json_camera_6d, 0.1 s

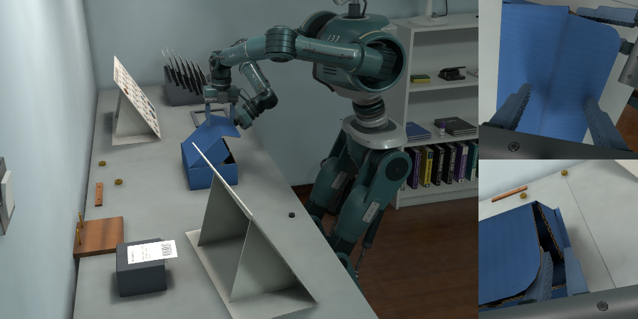R -71 -97 1929, -82 57 6, -15 -32 94, 16. L -65 -125 1816, -4 92 38, 98 -4 20, 68. Base. Camera 786, -4 -92 -40
{"right": {"position": [-0.071, -0.097, 1.929], "rotation": [-0.552, -0.760, -0.343, -0.147, -0.316, 0.937], "gripper": 0.016}, "left": {"position": [-0.065, -0.125, 1.816], "rotation": [-0.203, -0.382, 0.901, 0.978, -0.042, 0.202], "gripper": 0.068}, "base": [0.000, 0.000, 0.000]}

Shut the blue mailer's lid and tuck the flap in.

{"right": {"position": [-0.057, -0.114, 1.939], "rotation": [-0.552, -0.760, -0.343, -0.147, -0.316, 0.937], "gripper": 0.016}, "left": {"position": [-0.065, -0.125, 1.816], "rotation": [-0.203, -0.382, 0.901, 0.978, -0.042, 0.203], "gripper": 0.068}, "base": [0.000, 0.000, 0.000]}
